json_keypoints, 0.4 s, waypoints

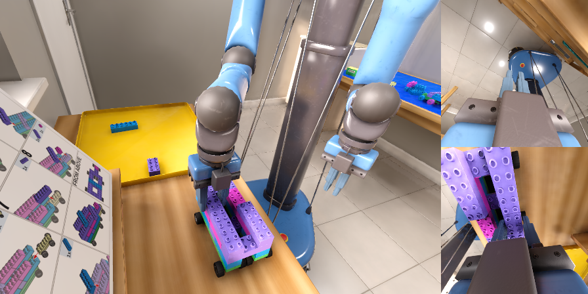R 537 84 86, 0 0 -100, 91 -41 0, 36. L 292 261 93, 0 0 -100, 0 -100 0, 12. Base. Camera 794 314 472, -63 -53 -57, -68 73 7
{"right": {"points": [536.8, 84.0, 205.8, 511.3, 95.3, 85.7, 562.7, 72.3, 85.9]}, "left": {"points": [292.7, 261.5, 213.5, 292.4, 245.4, 93.5, 292.5, 277.1, 93.5]}, "base": [0.0, 0.0, 0.000]}

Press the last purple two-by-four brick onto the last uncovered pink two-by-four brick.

{"right": {"points": [536.3, 83.6, 207.3, 508.7, 95.8, 87.3, 564.1, 71.0, 87.3]}, "left": {"points": [292.1, 261.0, 213.7, 291.9, 245.0, 93.7, 292.0, 276.7, 93.7]}}
